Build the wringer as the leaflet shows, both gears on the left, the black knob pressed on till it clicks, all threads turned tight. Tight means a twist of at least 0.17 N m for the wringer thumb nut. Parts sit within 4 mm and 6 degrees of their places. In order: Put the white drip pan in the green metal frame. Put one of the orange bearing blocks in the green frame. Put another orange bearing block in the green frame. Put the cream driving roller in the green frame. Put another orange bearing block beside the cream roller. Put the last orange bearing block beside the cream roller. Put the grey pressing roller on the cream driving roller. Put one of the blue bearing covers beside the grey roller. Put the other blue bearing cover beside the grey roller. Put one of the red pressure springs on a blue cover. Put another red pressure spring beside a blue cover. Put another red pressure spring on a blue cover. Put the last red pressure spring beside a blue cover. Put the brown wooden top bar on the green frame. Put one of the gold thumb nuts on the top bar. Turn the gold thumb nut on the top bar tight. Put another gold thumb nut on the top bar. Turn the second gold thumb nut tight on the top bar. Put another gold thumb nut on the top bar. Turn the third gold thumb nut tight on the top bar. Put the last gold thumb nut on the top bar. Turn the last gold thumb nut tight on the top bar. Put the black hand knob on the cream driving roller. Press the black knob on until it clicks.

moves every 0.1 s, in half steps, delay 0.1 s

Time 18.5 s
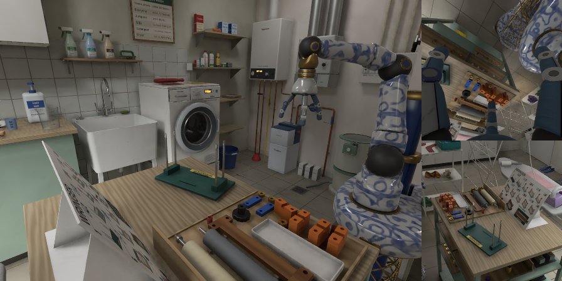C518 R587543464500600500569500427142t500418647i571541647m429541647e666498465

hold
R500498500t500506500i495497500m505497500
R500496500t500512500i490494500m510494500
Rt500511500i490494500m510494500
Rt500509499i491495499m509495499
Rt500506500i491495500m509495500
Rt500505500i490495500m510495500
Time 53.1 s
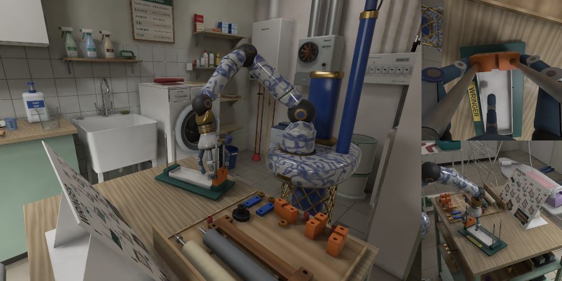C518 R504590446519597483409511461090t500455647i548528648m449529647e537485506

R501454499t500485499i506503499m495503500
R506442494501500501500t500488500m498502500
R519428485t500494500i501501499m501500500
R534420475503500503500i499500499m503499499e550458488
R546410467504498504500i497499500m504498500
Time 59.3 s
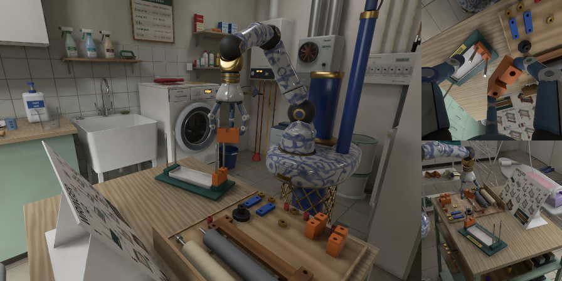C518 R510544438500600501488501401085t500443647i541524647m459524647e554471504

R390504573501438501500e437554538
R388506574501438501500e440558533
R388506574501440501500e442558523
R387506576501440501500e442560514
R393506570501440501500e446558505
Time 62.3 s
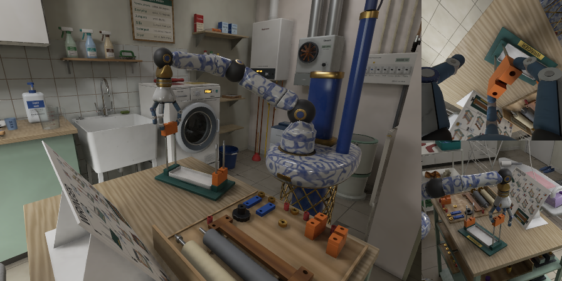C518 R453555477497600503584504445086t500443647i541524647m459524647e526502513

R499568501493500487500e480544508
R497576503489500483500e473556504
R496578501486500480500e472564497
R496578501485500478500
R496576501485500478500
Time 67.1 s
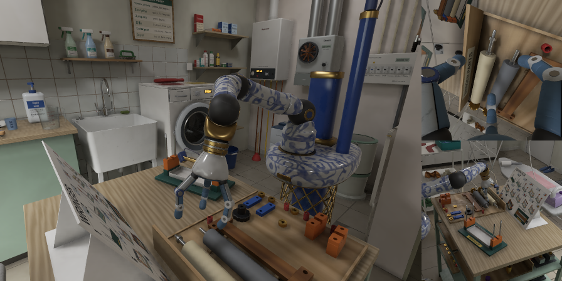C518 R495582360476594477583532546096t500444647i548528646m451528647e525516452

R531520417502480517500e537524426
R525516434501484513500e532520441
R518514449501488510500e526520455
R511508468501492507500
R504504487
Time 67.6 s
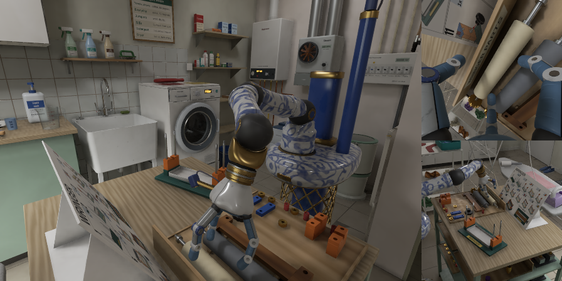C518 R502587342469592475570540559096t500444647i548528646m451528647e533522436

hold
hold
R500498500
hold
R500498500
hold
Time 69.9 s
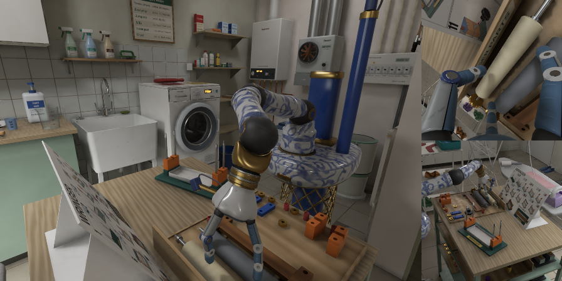C518 R502587341468591475570541559107t500481646i572542646m428541646e533522436

R494544494497500500500
R494542497
R494532497
R497524497
R497518497
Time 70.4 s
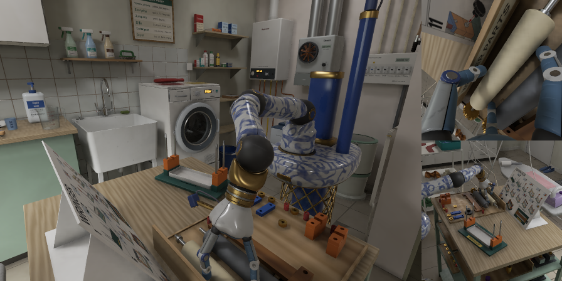C518 R501598339468591474570541559108t500481646i572542646m428542646e533527435

R499514499
R499508499
Ri499499501
Ri499498501
Rt500502499i498497502
Rt500510500i493495502m506496501
Rt500522494i494495501m507496501
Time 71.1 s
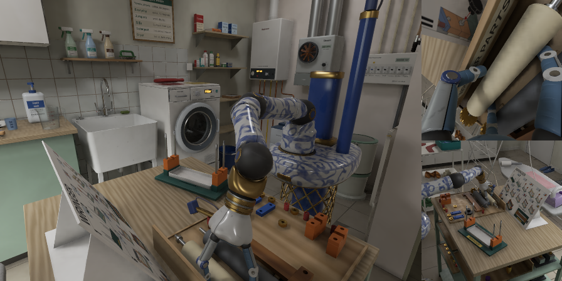C518 R501599339468591474570541559108t500482646i573543646m428542646e533528434

R500502500500498500500m507495501
Rt500518493i503498499m509493502
Ri504495500m511490503
Ri505495499
Rm509490503
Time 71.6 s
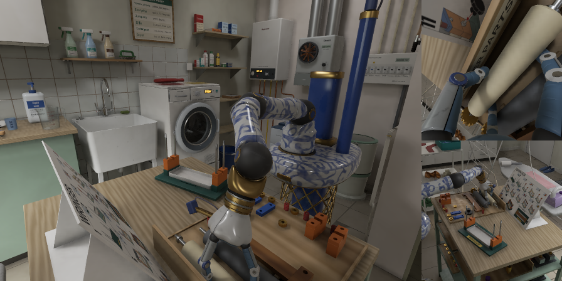C518 R501599339468591474569541559100t500487649i569542646m431542645e533528434

hold
hold
hold
hold
R503484506
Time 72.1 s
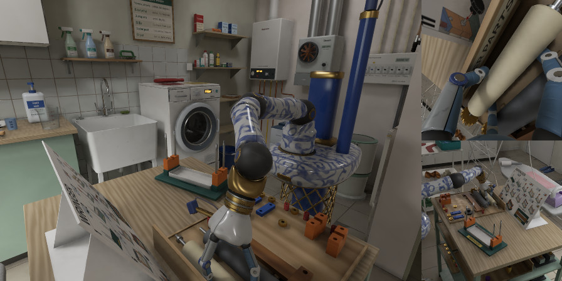C518 R501599339468591474569541559100t500487649i569542645m431542644e533528434

R504462507e497482508
R507436510e497468511
R508422514e497460517
R503420538504498499500
R499426565509494495500
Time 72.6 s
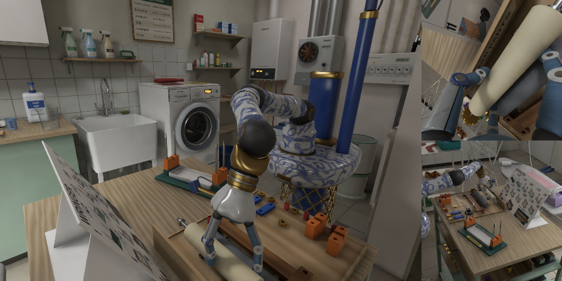C518 R502584343468591475569541560100t500489648i571543645m433543644e532520439

R496430582509492492500
R494436586510492493500
R494440589510494493500e479460573
R494444592511494492500
R494446595510492490500
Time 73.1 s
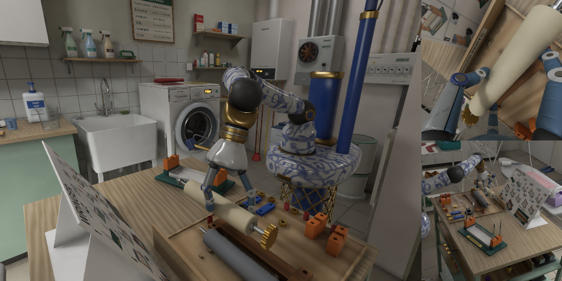C518 R501568366475595481567531567100t500489648i571543645m433543644e526507459

R494448595510492490500
R494450595511492492500
R492452596513492490500
R492456599512490489500e497482572
R492460599510490490500e499488574
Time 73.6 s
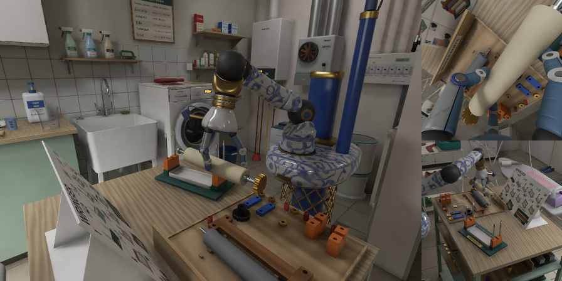C518 R500556392484598488563520575100t500489648i571543645m433543644e525498479

R492464602510492490500
R494466600512492489500
R494470600512492489500
R492474599510492490500
R494478592510492490500
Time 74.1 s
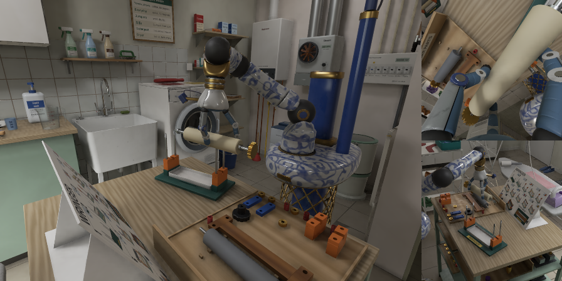C518 R498548419493600495558508581100t500489648i571543645m433543644e528495498

R494482578509492492500e506504547
R496488562506494492500e503506538
R496492548504496493500
R498494527504498496500
R500496508
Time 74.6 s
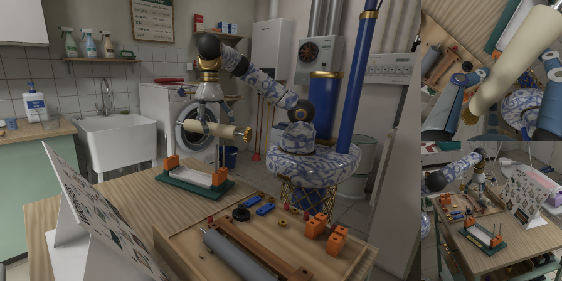C518 R498546434499600500554501584100t500489648i571543645m433543644e529495508

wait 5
R501498501
hold
hold
R500498500
hold
B500497500
B499488500
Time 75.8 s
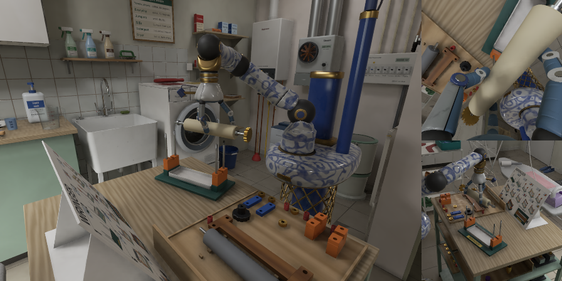C518 R498546434499600500555500584100t500489648i571543645m433543644e529495508

B498476500
B498466500
B497460499
B497460499
B498465500
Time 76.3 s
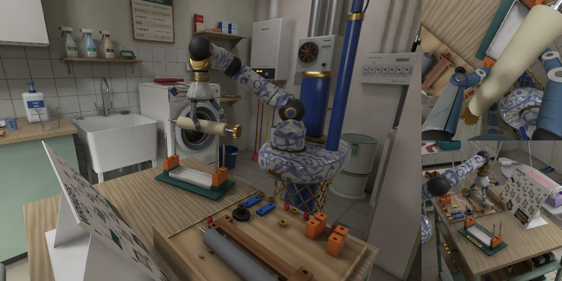C518 R486546448499600500555501584100t500489648i571543645m433543644e518495522

B498474500
B499486500
hold
hold
hold
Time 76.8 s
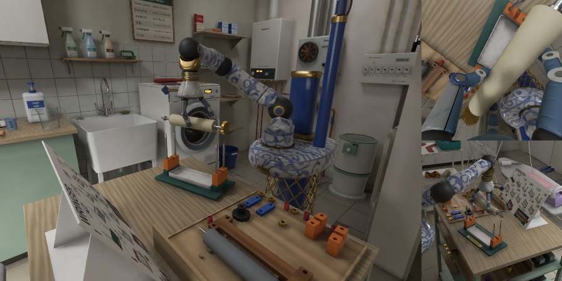C518 R481546453499600500555501584100t500489648i571543645m433543644e513495527

hold
hold
hold
R504520499
R506546497
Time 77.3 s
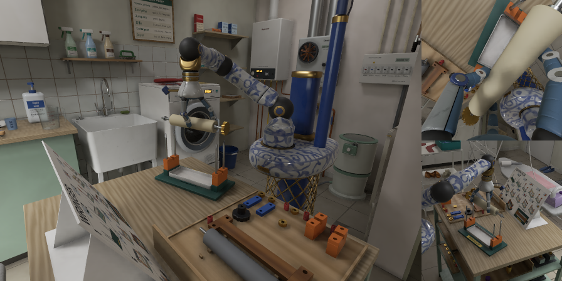C518 R482547453499600500555501584100t500489648i571543645m433543644e513496527

R503568497
R500578500
R501584501e481536510
R501586501e480540508
R500578500
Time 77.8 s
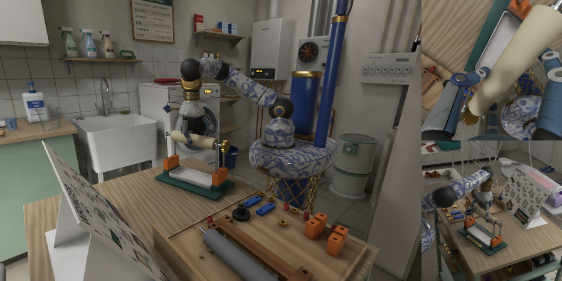C518 R482567453499600500555500584100t500489648i571543645m433543644e508504529

R500566500
R500550500
R500536500
R503518500
hold
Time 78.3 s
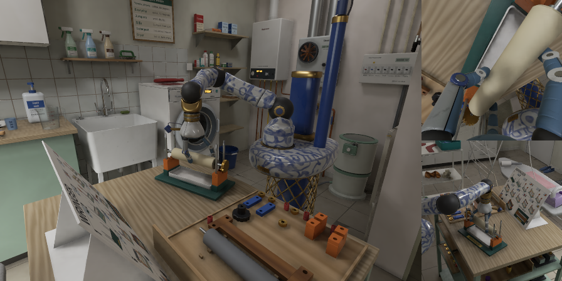C518 R482583453499600500555500584100t500489648i571543645m433543644e506509529

hold
hold
hold
R500498500
R500502500
R500506500
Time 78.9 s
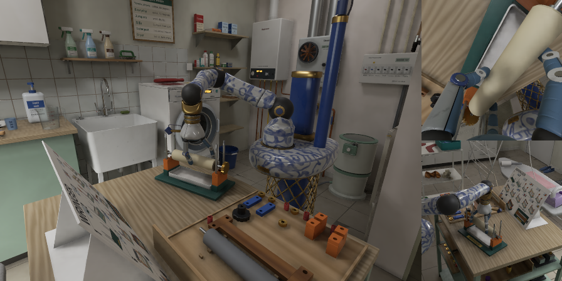C518 R482583453499600500555501584100t500489648i571543645m433543644e506509529

R501508501
R501508501
R500508500
R500508500
R500508500
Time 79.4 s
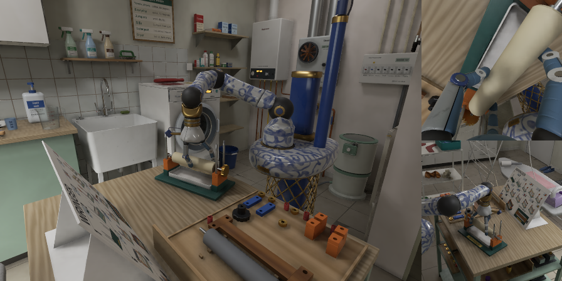C518 R482587453499600500555500584100t500489648i571543645m433543644e505510529

R501508501
R500508500e494512500
R500508500
R501506499
hold
